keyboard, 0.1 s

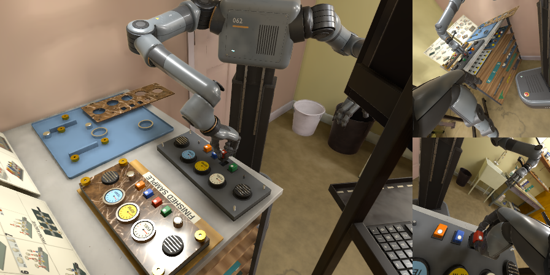R 68 584 694, 0 100 -1, 92 0 40, 10, tips 17 33 123, 25 67 125, 6 51 124, -14 42 56. L 548 531 848, 0 100 0, 97 0 24, 96, tips 17 13 122, 29 -106 123, 6 -107 125, -18 -107 121. Base. Camera 1533, 1 60 80, 100 -1 0

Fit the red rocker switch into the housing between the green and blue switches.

R> d1 s1 i1 e1 j2 x10
